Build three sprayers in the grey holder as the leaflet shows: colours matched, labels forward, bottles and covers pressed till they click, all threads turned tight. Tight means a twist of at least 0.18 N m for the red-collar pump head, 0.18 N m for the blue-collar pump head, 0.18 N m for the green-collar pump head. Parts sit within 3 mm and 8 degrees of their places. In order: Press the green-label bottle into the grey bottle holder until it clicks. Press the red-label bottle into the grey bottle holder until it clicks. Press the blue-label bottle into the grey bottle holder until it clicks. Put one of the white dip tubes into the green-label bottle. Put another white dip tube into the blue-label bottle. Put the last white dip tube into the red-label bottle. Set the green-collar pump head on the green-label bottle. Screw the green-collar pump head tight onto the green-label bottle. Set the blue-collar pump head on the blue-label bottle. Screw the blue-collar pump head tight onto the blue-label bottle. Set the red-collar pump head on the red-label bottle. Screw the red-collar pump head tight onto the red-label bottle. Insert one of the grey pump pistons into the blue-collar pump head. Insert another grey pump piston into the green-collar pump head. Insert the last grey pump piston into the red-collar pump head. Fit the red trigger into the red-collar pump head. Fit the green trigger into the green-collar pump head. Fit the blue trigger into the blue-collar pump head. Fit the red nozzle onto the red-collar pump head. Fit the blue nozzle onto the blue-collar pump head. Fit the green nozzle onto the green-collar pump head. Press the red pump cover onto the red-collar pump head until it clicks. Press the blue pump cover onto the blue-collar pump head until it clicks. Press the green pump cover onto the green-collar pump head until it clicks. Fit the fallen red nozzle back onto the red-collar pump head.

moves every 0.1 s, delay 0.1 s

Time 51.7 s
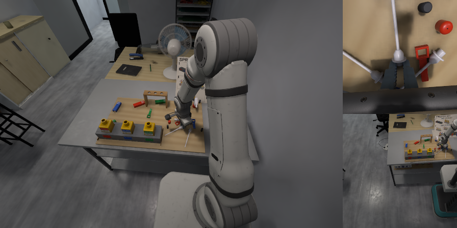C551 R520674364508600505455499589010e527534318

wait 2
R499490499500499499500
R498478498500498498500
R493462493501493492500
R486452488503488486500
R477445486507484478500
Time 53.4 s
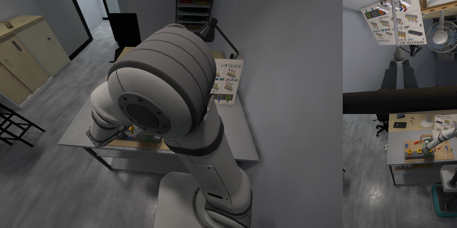C551 R476607351560511580420502560010e495529282

R488503497511497494500
R496508499
hold
R500501500500500500500
hold
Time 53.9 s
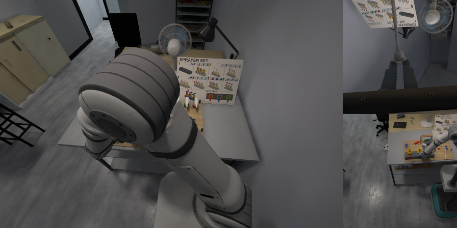C551 R473608350558500582418500558010e489532283

R501502501
R501508500
R502517501500500501500
R501531501
R500542501
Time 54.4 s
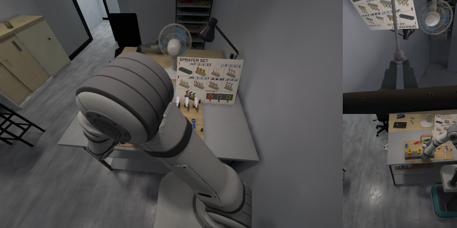C551 R473615350558500582418499558010e485536285

R500547500
R500545500
R501535500
R500523500
R500511499
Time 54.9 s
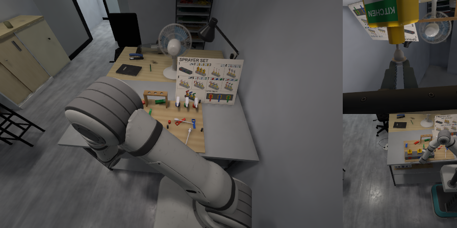C551 R473634350558500582418499558010e472548290

hold
R500500500
hold
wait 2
R500503499500500500509
R500507499
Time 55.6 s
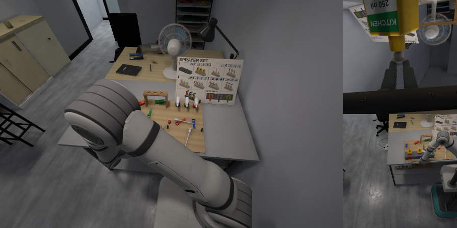C551 R473635350558500582418499558010e471549290

R500509499
R500509499
R500508500
R500506500500500500509
hold
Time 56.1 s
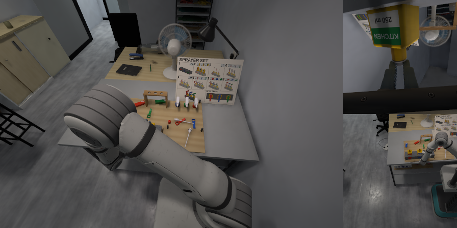C551 R473639350558500582418499558011e469552291

R500501500499500500510
hold
R500500500
hold
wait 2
R500491500501500500500
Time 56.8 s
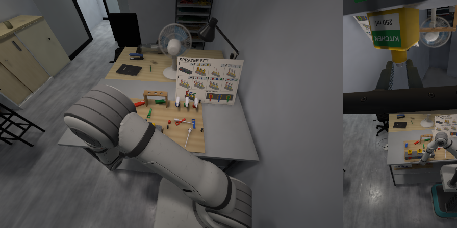C551 R473640350558501582418500558021e469552291

R501483501502502502500
R505480504506508508500
R509483508511515515500
R513487511517522522500
R516491512523527527500
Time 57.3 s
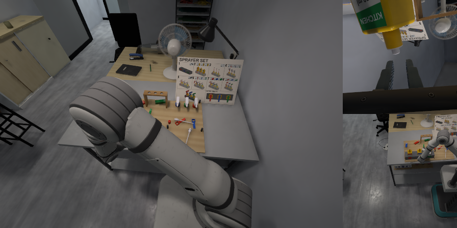C551 R476632353572502570433476570021e474549294

R518495512527531530500
R518500512528533530503
R518504511529533529500
R517508510530533527500
R516512510532533526500
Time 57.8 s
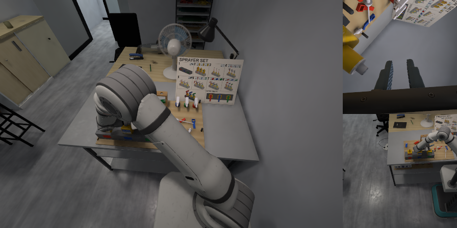C551 R485632358594521525501422562024e480551307

R516515510532534525500
R517517511532535523500
R517518511532536521500
R517520511531538519500
R516521511530539518500
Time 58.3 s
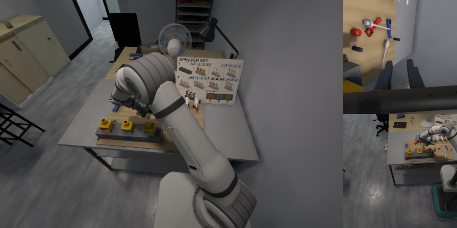C551 R493641364584553488553415494024e491549318

R516522512529541516500
R515522512529542514500
R513522513527544513500
R511522515526544513500
R509522517525545512500
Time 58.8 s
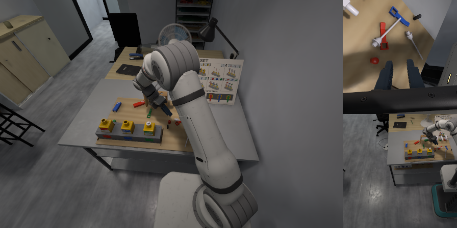C551 R500652370550581470535450421024e506546325

R508522518523545511500
R507523518521544510500
R507523518518539509500
R506522511512527506500
R504520504506514503500
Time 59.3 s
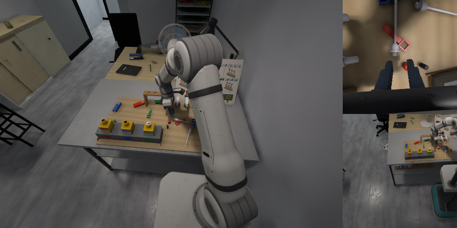C551 R504664379516596477477481405024e517544329

R502513499
hold
hold
hold
R501507499
R502513498500499501500
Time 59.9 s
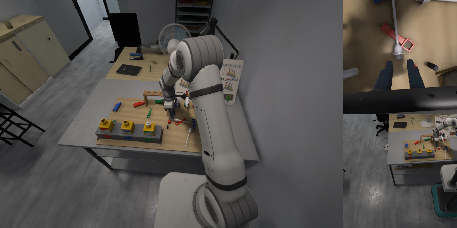C551 R505668379515596478473483405024e518546330

R503517497
R503515497
R502509498
hold
hold
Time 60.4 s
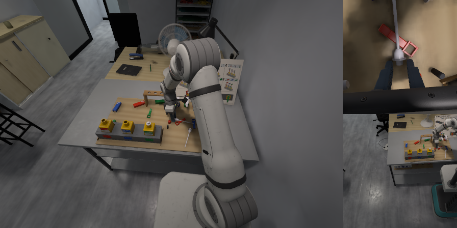C551 R506674378514597478474483405024e518548332

R500499500501500500476
hold
R499500499
hold
R500500500
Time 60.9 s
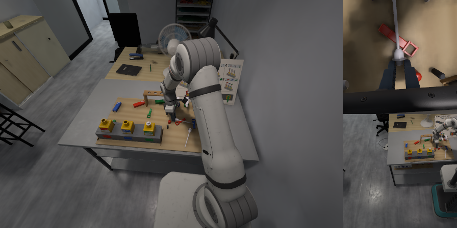C551 R506674378514597479474483405011e517548332

hold
hold
hold
R498491500499500501500
R495481500499499502500
R486469497499497508500
